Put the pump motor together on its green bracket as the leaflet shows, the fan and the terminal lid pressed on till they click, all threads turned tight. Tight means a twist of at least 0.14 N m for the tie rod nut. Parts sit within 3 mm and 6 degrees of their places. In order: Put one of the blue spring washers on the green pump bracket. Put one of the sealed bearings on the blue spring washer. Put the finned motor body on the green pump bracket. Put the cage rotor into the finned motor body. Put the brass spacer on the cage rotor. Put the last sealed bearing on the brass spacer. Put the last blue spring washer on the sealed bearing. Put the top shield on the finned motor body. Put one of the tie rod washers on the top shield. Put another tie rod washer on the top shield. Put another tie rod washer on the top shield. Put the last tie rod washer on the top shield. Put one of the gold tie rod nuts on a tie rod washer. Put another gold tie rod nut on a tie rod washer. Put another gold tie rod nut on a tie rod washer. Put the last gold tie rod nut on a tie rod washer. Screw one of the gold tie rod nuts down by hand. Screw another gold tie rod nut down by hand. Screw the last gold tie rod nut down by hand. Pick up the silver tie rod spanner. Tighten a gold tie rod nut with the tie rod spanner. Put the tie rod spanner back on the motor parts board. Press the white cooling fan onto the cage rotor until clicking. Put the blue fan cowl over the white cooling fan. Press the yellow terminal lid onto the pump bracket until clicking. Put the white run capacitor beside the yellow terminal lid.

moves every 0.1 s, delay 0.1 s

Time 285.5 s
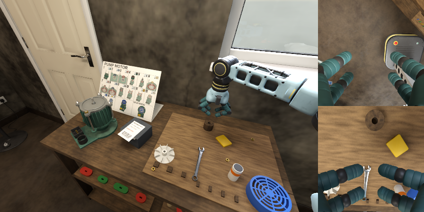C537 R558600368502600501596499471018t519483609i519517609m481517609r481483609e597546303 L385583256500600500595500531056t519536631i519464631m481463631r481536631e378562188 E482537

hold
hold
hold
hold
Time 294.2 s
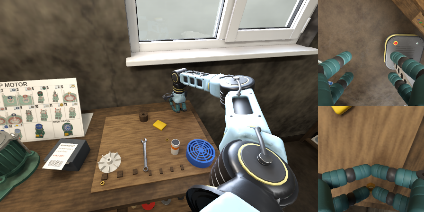C538 R524630406500600500462500593000t519494608i519507609m481509610r481490610e557557339 L387582192500600500565500576056t519536631i519464631m481463631r481536631e415562130 E451537

B521537492
B524542491
B527547490
B530551489
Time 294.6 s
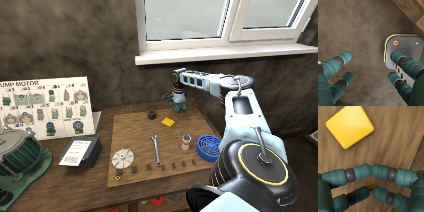C538 R525630406500600500462500593000t519494608i519507609m481509610r481490610e559557340 L387583192500600500565500576056t519536631i519464631m481463631r481536631e417562130 E451537

B532555488
B534558487
B535560487
B536561487
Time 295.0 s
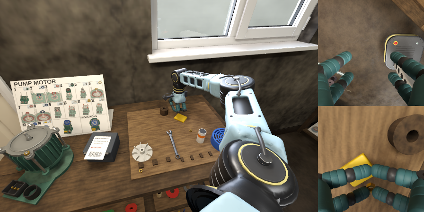C538 R525630406500600500462500593000t519494608i519507609m481509610r481490610e556557338 L387583192500600500565500576056t519536631i519464631m481463631r481536631e413562130 E451537

B536561487
B536561487
B535560487
B534557487
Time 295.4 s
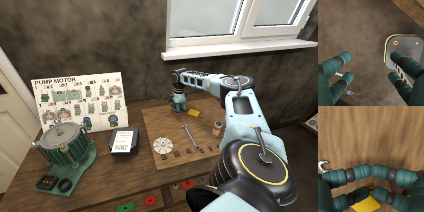C538 R525630406500600500462500593000t519494608i519507609m481509610r481490610e559558340 L387583192500600500565500576056t519536631i519464631m481463631r481536631e417562131 E451537

B532554488
B529551489
B527546490
B524541491
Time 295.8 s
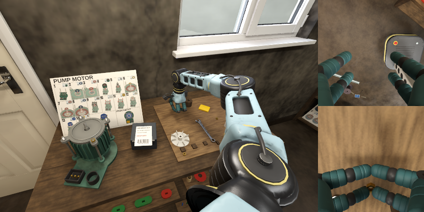C538 R525629406500600500462500593000t519494608i519507609m481509610r481490610e557557339 L387583192500600500565500576056t519536631i519464631m481463631r481536631e415562130 E451537

Ri500498499 B521536493
B517530494
B513523495
B509515496
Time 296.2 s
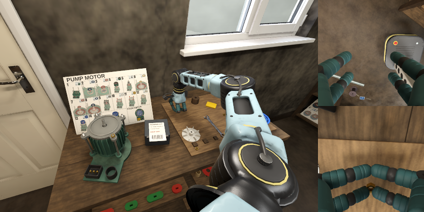C538 R525629406500600500462500593000t519494608i519507609m481509610r481490610e560557340 L388583192500600500565500576056t519536631i519464631m481463631r481536631e418562131 E451537

B505508498
hold
hold
hold
